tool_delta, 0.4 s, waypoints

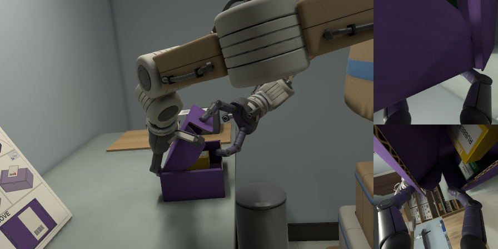R 37 229 776, -72 24 -65, 34 94 -4, 68, tips 0 -51 145, 0 34 147. L -75 255 785, -6 66 75, -42 66 -62, 80, tips 0 50 146, 0 -47 146. Base. Camera 344, -3 24 97, 99 11 0

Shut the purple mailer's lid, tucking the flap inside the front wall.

R491534499482513517487t500514501i500500500 L511501501500501520501t500500500i500499500 B500500500
